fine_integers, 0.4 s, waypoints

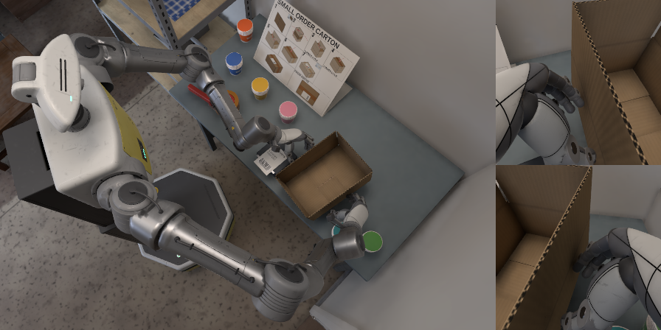R 646 -396 139, -10 49 -86, 99 17 -2, 60, tips 12 13 134, 25 89 135, 6 89 135, -11 89 131. L 606 -175 137, 8 -53 -84, -98 -19 2, 59, tips 12 -13 134, 25 -88 135, 7 -89 135, -11 -90 131. Base. Camera 319 -529 1374, 7 32 -95, 91 -42 -7
64551,-39560,13936,-17451,-20484,-4441,5967,1239,1295,13423,2498,8858,13549,626,8906,13534,-1147,8890,13110,60557,-17487,13685,20900,-17108,5919,5918,1244,-1306,13390,2542,-8788,13510,660,-8899,13545,-1147,-8956,13122,0,0,0

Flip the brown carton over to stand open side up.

67298,-38621,10724,-17304,-20604,-4456,6039,1218,1314,13419,2802,8869,13522,628,8921,13528,-1152,8881,13107,63215,-17327,10554,20727,-17222,5962,6009,1258,-1292,13391,2802,-8913,13582,664,-8943,13539,-1150,-8944,13120,-12,1,-2
